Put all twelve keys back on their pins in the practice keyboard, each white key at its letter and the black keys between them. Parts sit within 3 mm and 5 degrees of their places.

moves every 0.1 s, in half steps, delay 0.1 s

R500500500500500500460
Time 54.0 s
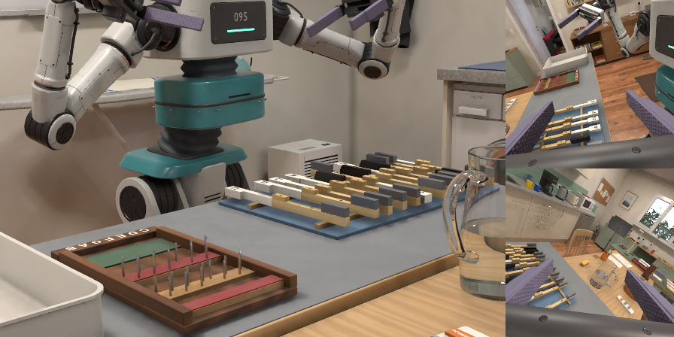C513 R476507625593521471480464409128e396564661 L548520704431538438438513577128e589546799

R509512495507502502460 L504496505
R523530488520504502460 L511488513
R536546483529508505500 L521478524
R543556479532510508460 L529468534
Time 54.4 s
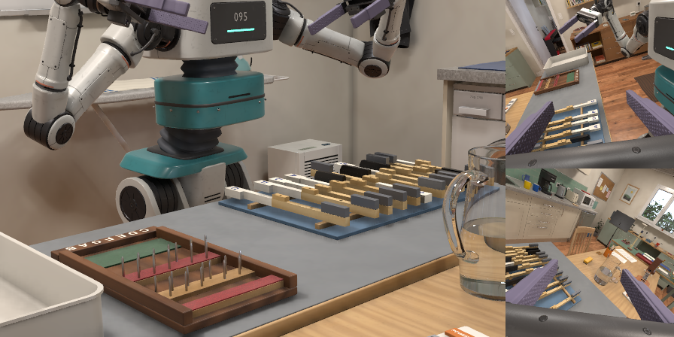C513 R481513622592526471478476406090e395564661 L550517707432538438437513577128e589545801

R545564478536514511460 L533462541
R547572477537516515460 L534460543
R550576478533518520477 L535460545
R552582480528522526500 L537460544
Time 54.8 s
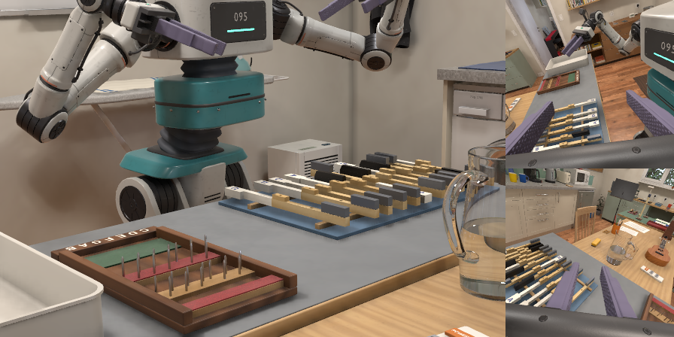C513 R491528617585544471468498405034e391557658 L558509716432538438437513577128e591540805

R549586483520524533500 L536460542
R544584487511522538500 L536460542
R541580490506522536500 L533462541
R540576494507524525500 L531464540
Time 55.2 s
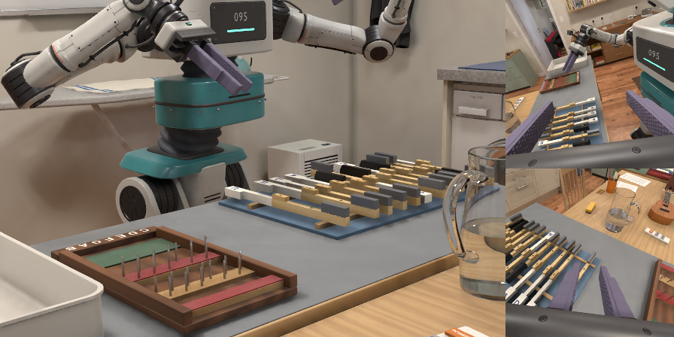C513 R501547614564567464453498412034e390533646 L566500725432538438438513577128e592534808

R538574499506528517500 L533464539
R535576505508530510500e560330464 L533462541
R536576511508528504500e587366470 L532466537
R536574517506526500500e602410471 L523474528
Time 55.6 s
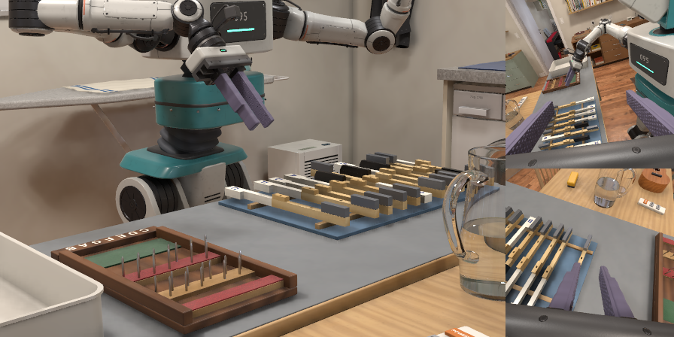C513 R509564614549575455435498424034e403499637 L573492734432538438438513577128e593528809

R533566520503524497500 L514484516
R527558522501520497500
R519544519499514498500
R510522511 L500500500
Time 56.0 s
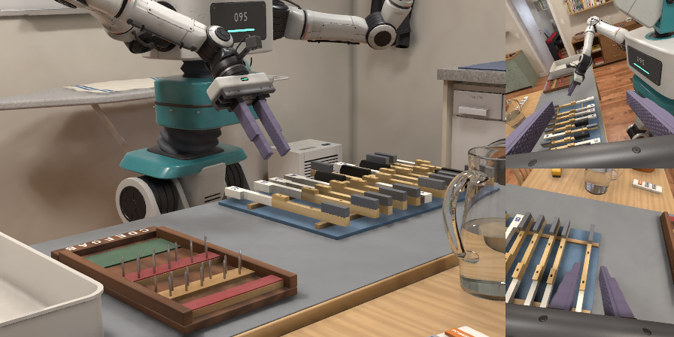C513 R515576618543575449424499435034e423491632 L575490736432538438438513577128e593526809

hold
hold
R500500500502500499500
hold
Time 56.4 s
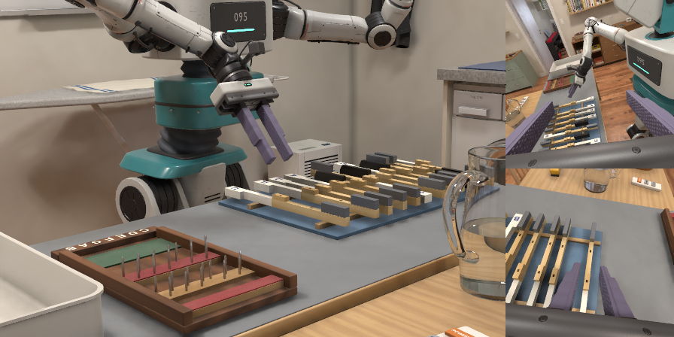C513 R516577619543575449424500435034e424491632 L575490736431538438438513577128e593526809

hold
R499510498500500500494
R497524499
R497542499
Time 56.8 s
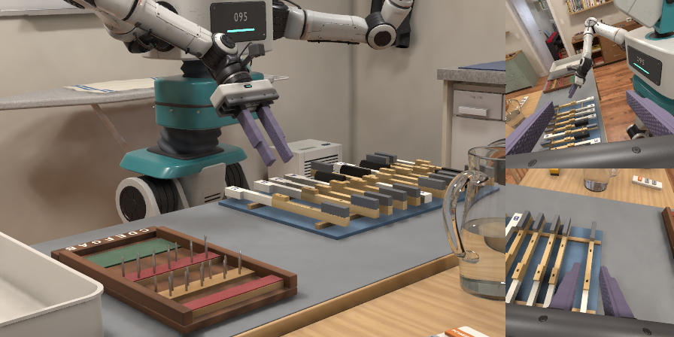C513 R515579619543575449424500436028e425492631 L575490736431538438438513577128e593526809

R499554498e528516490
R500554500e538508493
R501546502e532508493
R500536500499500498500e524510496
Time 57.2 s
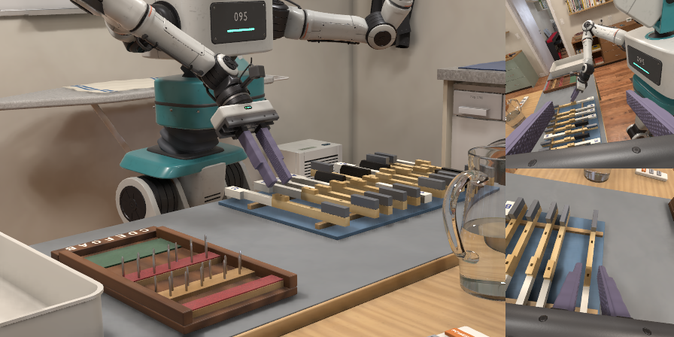C513 R515591619543575449423500436028e431495629 L576490736431538438438513577128e593526809

R500526500e520506497
R498514501500500500500
hold
R500500500
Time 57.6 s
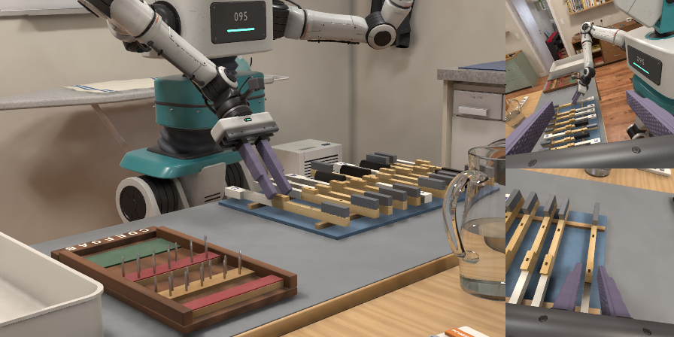C513 R515594619543574449423500436028e434496629 L575490736431538438438513577128e593526809

hold
hold
hold
R500500500500500500472
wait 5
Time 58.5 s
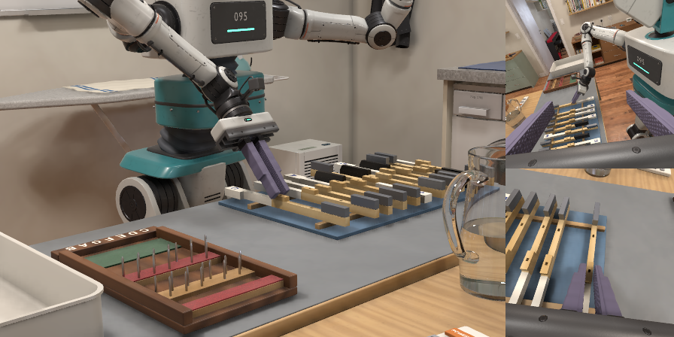C513 R515594619543574449423500436012e434496629 L575490736431538438438513577128e593526809

hold
hold
R500486500
R500472500
R500464500
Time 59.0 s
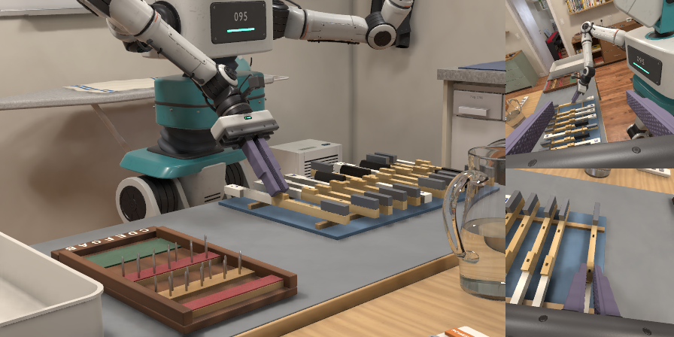C513 R515591619543574449423500436012e432494629 L575490736431538438438513577128e593526809

R500466500
R500478500
hold
hold
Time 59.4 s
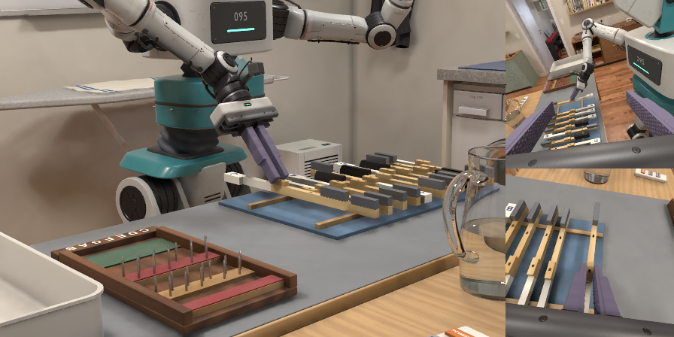C513 R515587619543574449423500436012e430492630 L575490736431538438438513577128e593526809

hold
R499488498
R497474492
R487462469
R476460443
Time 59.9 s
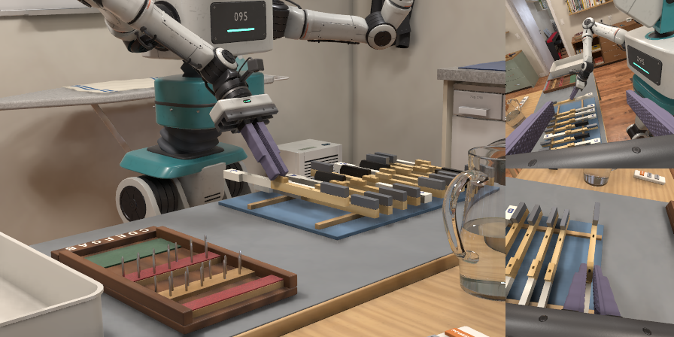C513 R515583617543574449424500435012e425490632 L576490736431538438438513577128e593526809

R466470421e428498519
R461484406
R459492400
R457498401
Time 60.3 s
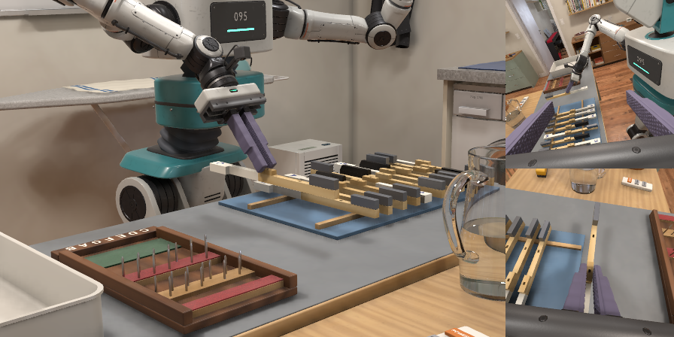C513 R506578596544574449424501435012e410491636 L575490736431538438438513577128e593526809

R455500401e476502510
R457500401e494488508
R457498401e510482503
R457500401
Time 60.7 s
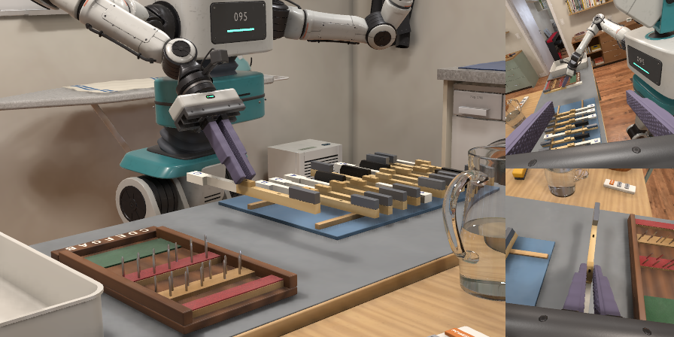C513 R497578578544574449424501435012e408490638 L575490736432538438438513577128e593526809

R457500401e530482494
R457500401e513516489
R461502408498500501500
R463510420
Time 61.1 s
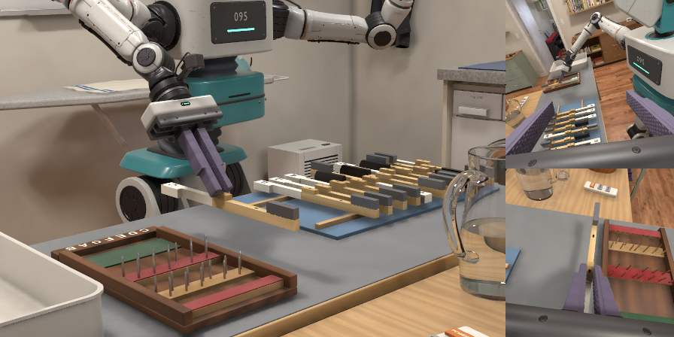C513 R487578556543574449424500436012e410493635 L576490736432538438437513577128e593527809

R474512443
R486512467
R495506485
hold
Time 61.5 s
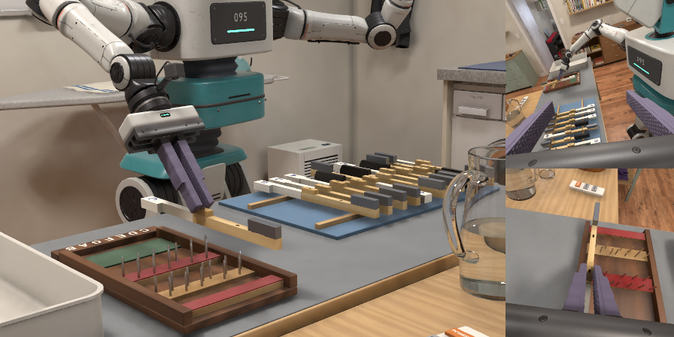C513 R482581545543574449424500435012e410500633 L575490736432538438438513577128e593526809

hold
hold
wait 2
R503506503
R506512506
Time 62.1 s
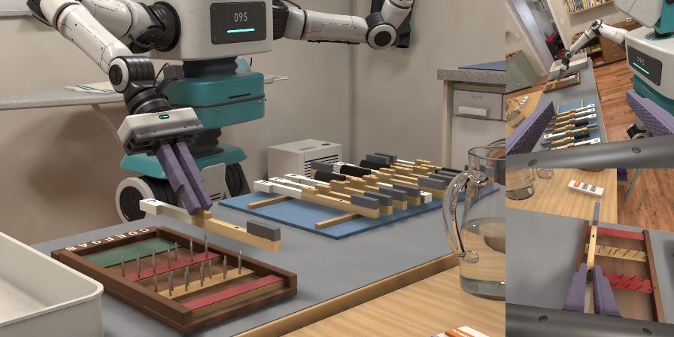C513 R482581545543574449424500435012e411500633 L575490736431538438438513577128e593526809

R506514504
R503514501
R500518500
R498526501
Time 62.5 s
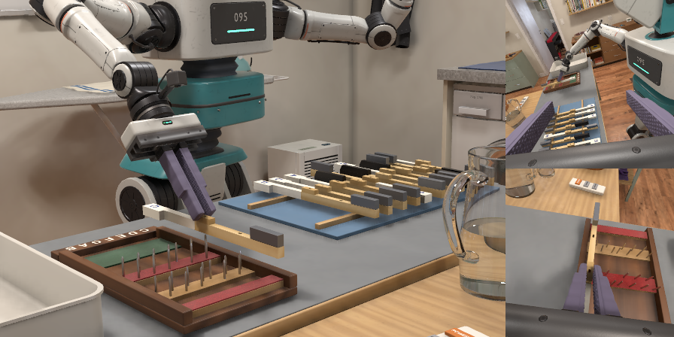C513 R483584546543574449424500435012e412500633 L575490736431538438438513577128e593526809

R500528500
R500528500
R500524500
R500518500
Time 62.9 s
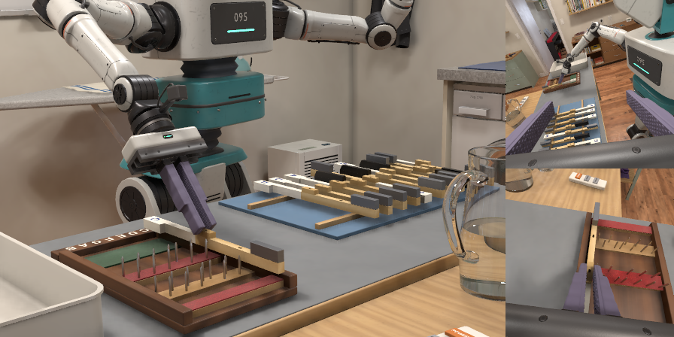C513 R483591546543574449424500435012e414502631 L575490736432538438438513577128e593526809

R500510500
hold
hold
R500500500501500502510
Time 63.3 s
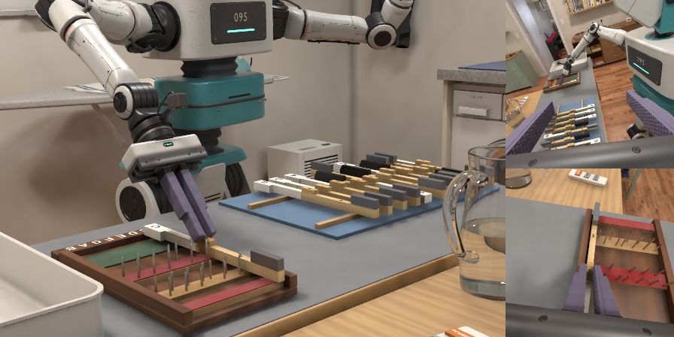C513 R483592546543574449424500435012e415503631 L575490736432538438438513577128e593526809

R500500500501500502504
hold
hold
hold
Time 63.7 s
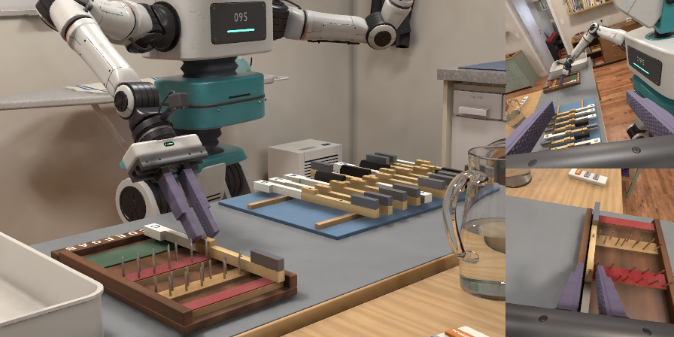C513 R483592546543574449424500435016e415502631 L575490736431538438438513577128e593526809

hold
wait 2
R500488500499500498500
R499474503
R497462516
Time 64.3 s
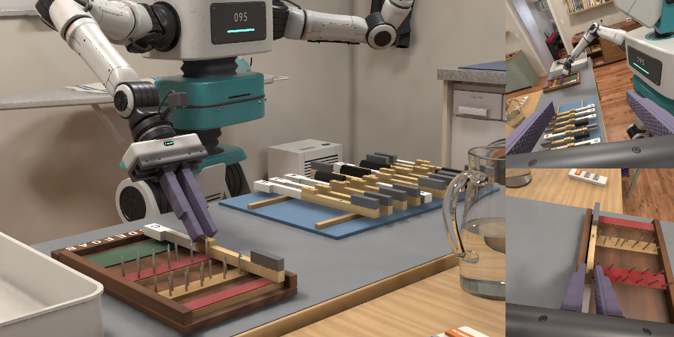C513 R483590546543574449424500435016e414501632 L575490736431538438438513577128e593526809

R494458532e469468519
R491468558e460466525
R489484584499500498500e446470534
R493494600e438492534
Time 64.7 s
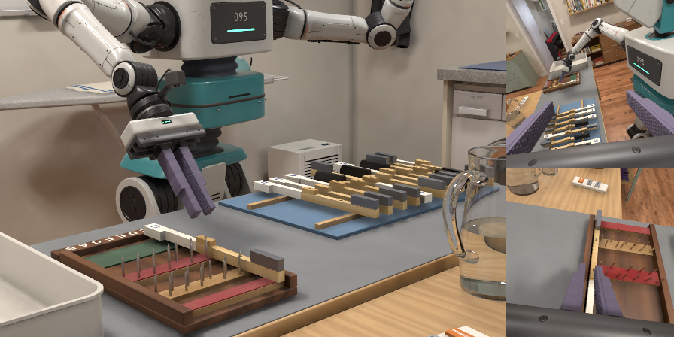C513 R482583556543574448424500435016e405494638 L575490736431538438438513577128e593526809

R503500607e439510532
R520502605500500500500e455520522
R536502602497500499500e472530510
R552500594
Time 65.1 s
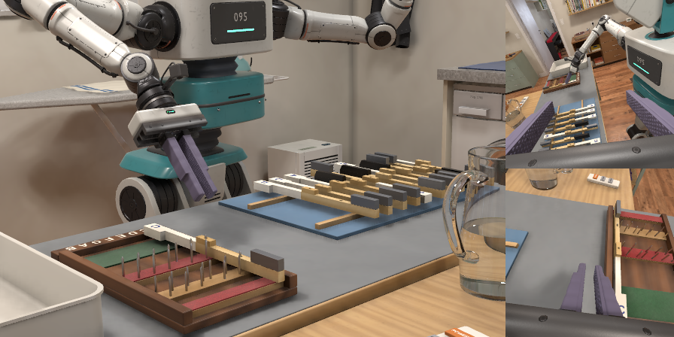C513 R486582581544572447424500435016e394499643 L575490736431538438438513577128e593526809

R563500584
R558500564500500500500
R551500548499500498500e511664502
R550500540e532632501
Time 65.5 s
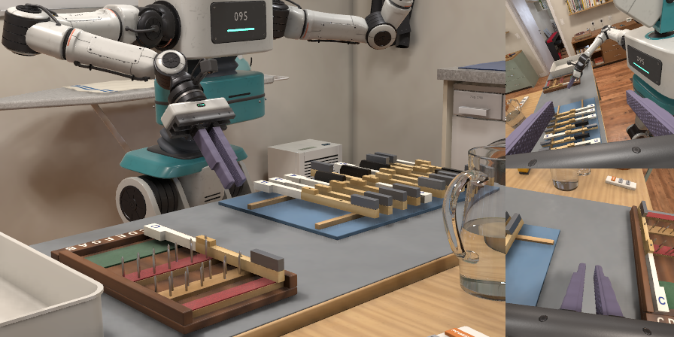C513 R497582595545572447423500436016e394528642 L575490736431538438438513577128e593526809

R563500548
R575502558499500498500
R584500566
R585500568497500499500
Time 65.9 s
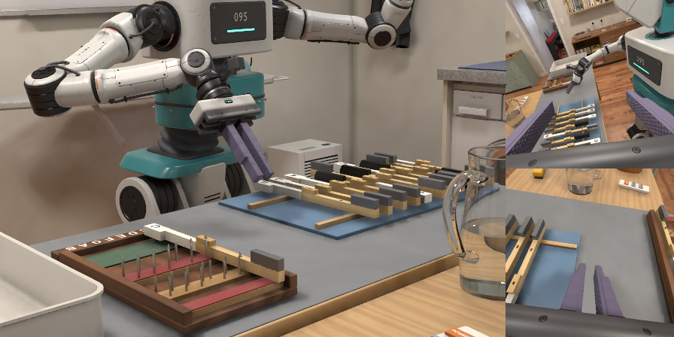C513 R512582606546571446424500436016e411552641 L575490736432538438438513577128e593526809

R585500568
R585500568
R585500568499500498500e607530509
R583500568e600498495
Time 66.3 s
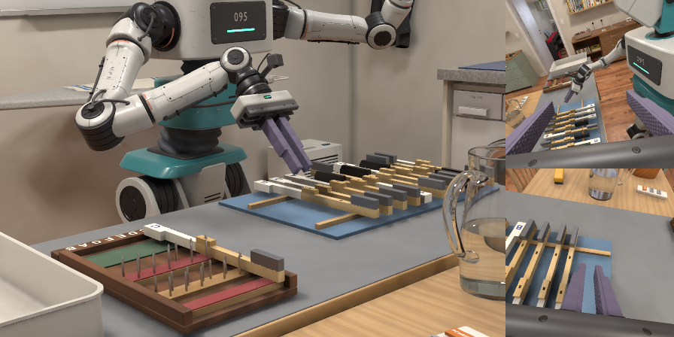C513 R531582620546570445424500436016e435564642 L575490736432538438438513577128e593526809

R583502568499500498500e598472483
R584502566499500498500e599462487
R579508563e592464497
R571516558e580470506
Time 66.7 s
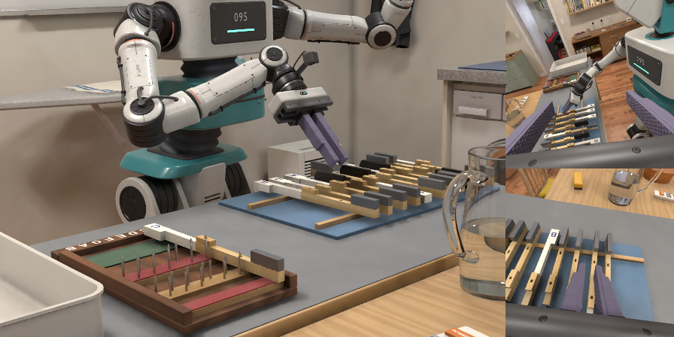C513 R552582636546569444423499436016e457557640 L575490736431538438438513577128e593526809

R551522544499498498500e558478507
R528522524e529486503
R512518509e508492497
hold
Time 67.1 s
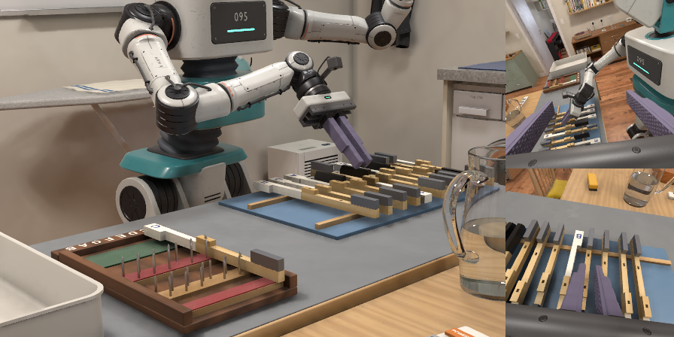C513 R560586642547568443423499436016e466554641 L576490736432538438438513577128e593526809

hold
hold
hold
Re504482492
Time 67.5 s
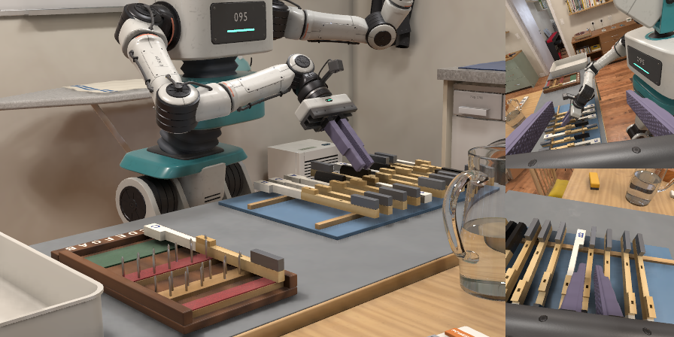C513 R560587642547568444424500436016e465554641 L575490736431538438438513577128e593526809

Re508456480
Re510438475
Re513432476
Re515434482
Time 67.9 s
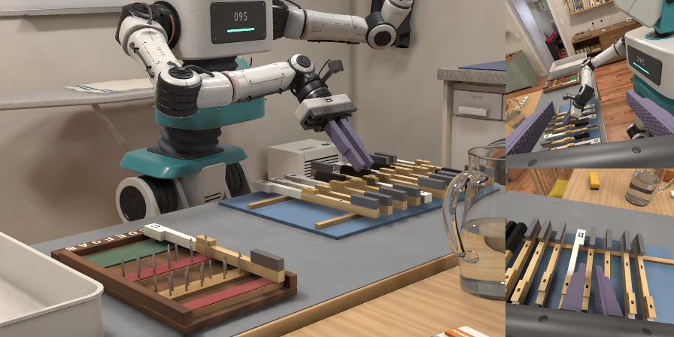C513 R560587642547568444424500436016e467542636 L575490736431538438438513577128e593526809

Re516432486
Re518428490
Re520428495
R501500502e522430501
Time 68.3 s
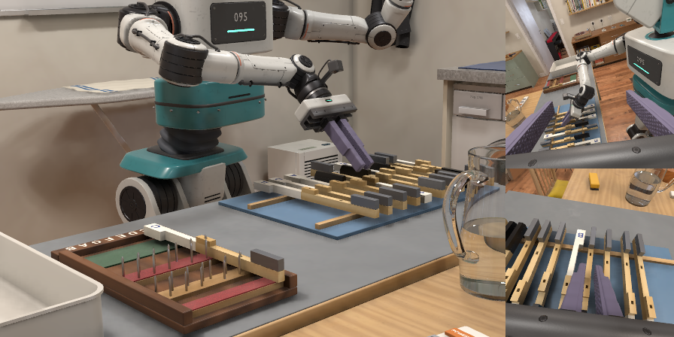C513 R560587642547568444423500436016e471526633 L575490736431538438438513577128e593526809

Re520428504
Re520440508
R498500501
hold
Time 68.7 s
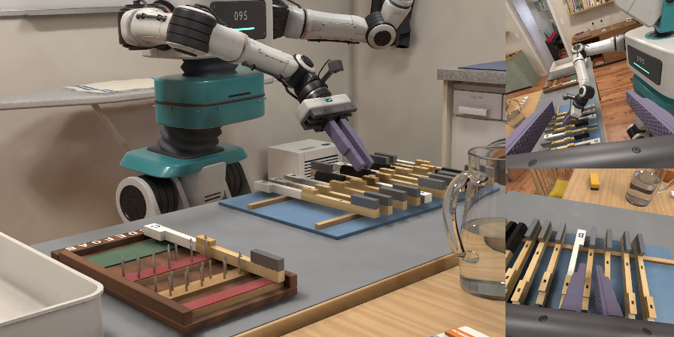C513 R560587643547568444423500436016e475515634 L575490736431538438438513577128e593526809

hold
hold
hold
R500512500500500500512
R499526498
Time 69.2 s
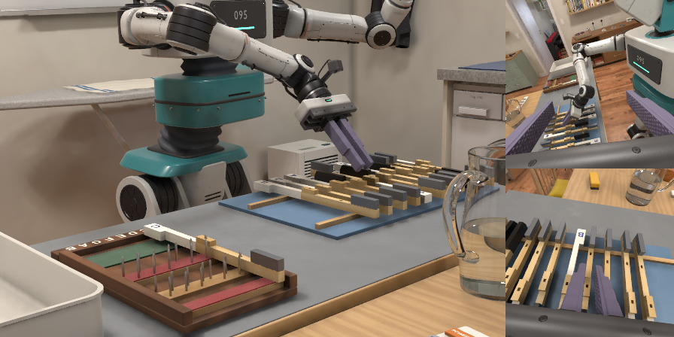C513 R560587643547568444424500436016e475516634 L575490736432538438438513577128e593526809

R500532500e508510504
R500530500e511510507
R500516500e506512504
hold
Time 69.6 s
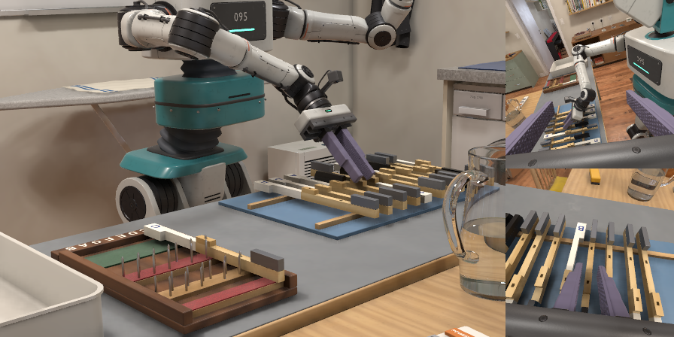C513 R560594642547568444423500436028e476518635 L576490736432538438438513577128e593526809

hold
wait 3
R500500500500500500472
hold
hold
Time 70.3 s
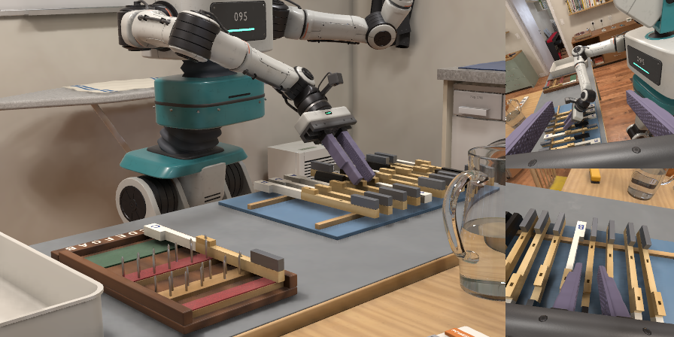C513 R560594642547568444423500436020e476518635 L575490736431538438438513577128e593526809

hold
hold
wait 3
R500488500
R500472500
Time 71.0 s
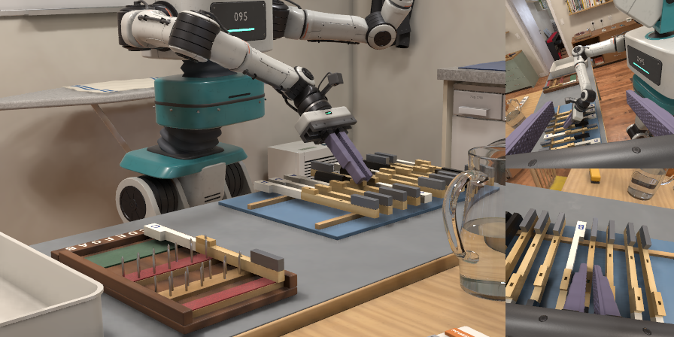C513 R560594643547568444423500436011e476518635 L575490736431538438438513577128e593526809

R499450496
R492434490
R478438467e461456484
R463454443
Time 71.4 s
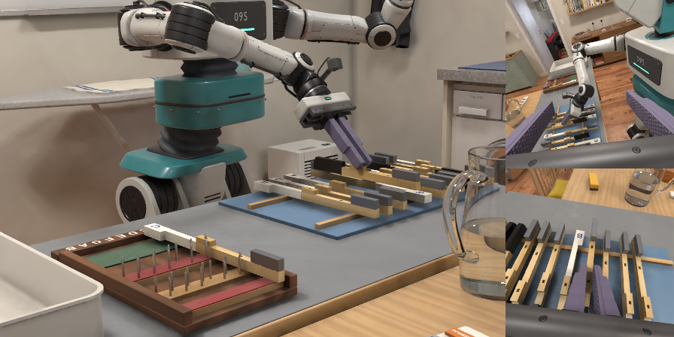C513 R558582641547568444424500435011e470511632 L576490736431538438438513577128e593526809

R450472424
R442486414
R441496410e402496479
R441500410e404496487
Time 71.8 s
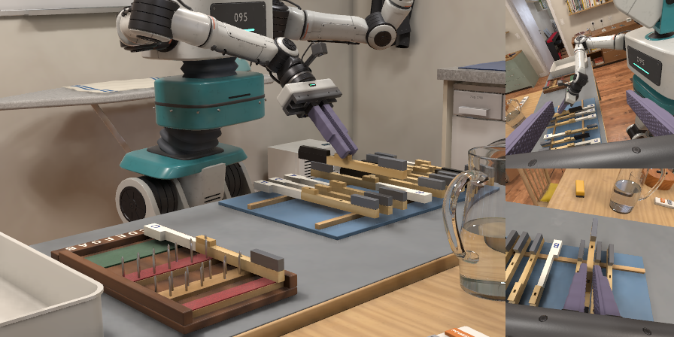C513 R547577624547568444424500435011e449508627 L575490736431538438438513577128e593527809

R441498410
R440500409500502500500
R439500409
R439500411e425504509
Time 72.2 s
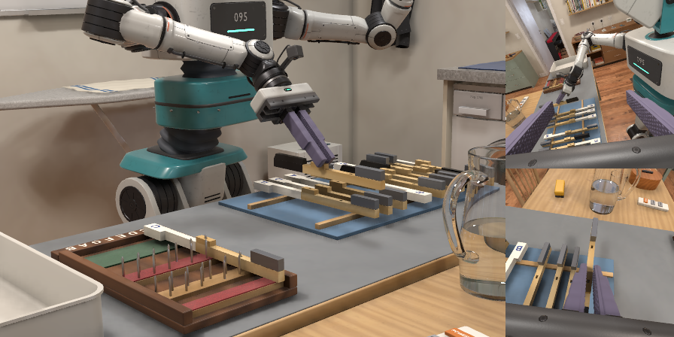C513 R533577604547568444423500436011e429510627 L575490736431538438438513577128e593527809

R440500409e430504512
R441498410e435506514
R439500411e446508515
R441498410e452510515
